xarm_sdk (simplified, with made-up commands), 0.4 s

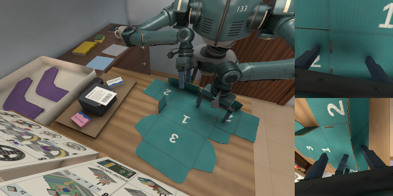R 406 -81 73, 45 22 -87, -89 18 -42, 80. L 481 57 15, 1 0 -100, -34 -94 0, 110. Base. Camera 934 -8 526, -61 -32 -73, -41 91 -5
right.set_servo_cartesian([406.4, -81.3, 73.2, -154.2, 16.0, -94.2])
right.set_gripper_position(621)
left.set_servo_cartesian([480.7, 57.3, 14.7, -179.9, -0.8, -19.7])
left.set_gripper_position(848)
base.move(0.0, 0.0, 0.0)

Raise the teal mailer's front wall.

right.set_servo_cartesian([421.2, -93.2, 61.5, -154.2, 15.8, -94.0])
right.set_gripper_position(617)
left.set_servo_cartesian([480.7, 61.0, -7.3, -177.8, -0.1, -20.0])
left.set_gripper_position(850)
base.move(-0.1, 0.1, 0.0)
